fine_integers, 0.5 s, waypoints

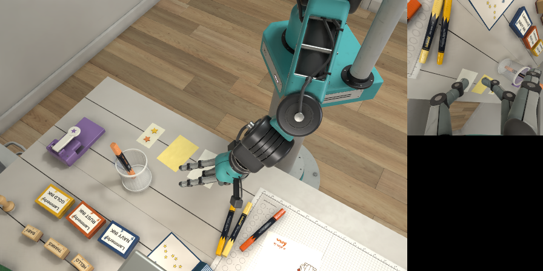R 400 407 897, 38 -18 -91, 91 -10 40, 21, tips 0 -18 122, 19 85 110, 0 17 123, -19 85 110. Camera 492 769 1647, -10 -55 -83, -98 19 -1
39988,40677,89721,20695,17951,2422,2112,0,-1850,12163,1935,8453,11003,0,1742,12334,-1934,8450,11006

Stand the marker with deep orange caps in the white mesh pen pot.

31147,45757,86134,26759,12973,5402,2117,0,-1823,12157,1935,8635,10826,0,1672,12325,-1935,8635,10826
